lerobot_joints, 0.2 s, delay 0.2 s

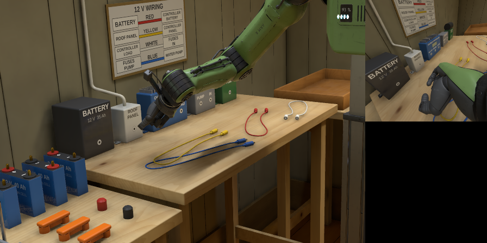R joints -12 48 109 -112 169, 330 -543 104, 41 -54 -74, -85 -51 -10, 13, tips 17 27 107, 17 66 108, 6 43 74, -10 40 66. Torso joints 787. Base. Camera 1245 638 530, -65 -71 -27, -73 68 -6
{"j1.pos": -11.6, "j2.pos": 47.9, "j3.pos": 109.1, "j4.pos": -112.1, "j5.pos": 169.4, "grip.pos": 13, "thumb_x.pos": 17.0, "thumb_y.pos": 27.2, "thumb_z.pos": 106.7, "index_x.pos": 17.3, "index_y.pos": 66.3, "index_z.pos": 107.6, "middle_x.pos": 6.1, "middle_y.pos": 43.2, "middle_z.pos": 74.2, "ring_x.pos": -10.1, "ring_y.pos": 40.2, "ring_z.pos": 66.3, "t1.pos": 787.2, "forward.pos": 0.0, "left.pos": 0.0, "turn_left.pos": 0.0}

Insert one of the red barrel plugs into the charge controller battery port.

{"j1.pos": -11.6, "j2.pos": 47.9, "j3.pos": 109.2, "j4.pos": -112.1, "j5.pos": 169.4, "grip.pos": 13, "thumb_x.pos": 16.9, "thumb_y.pos": 27.7, "thumb_z.pos": 106.2, "index_x.pos": 16.9, "index_y.pos": 66.3, "index_z.pos": 107.5, "middle_x.pos": 6.0, "middle_y.pos": 43.7, "middle_z.pos": 74.1, "ring_x.pos": -10.1, "ring_y.pos": 40.2, "ring_z.pos": 65.8, "t1.pos": 787.2, "forward.pos": 0.0, "left.pos": 0.0, "turn_left.pos": -14.3}
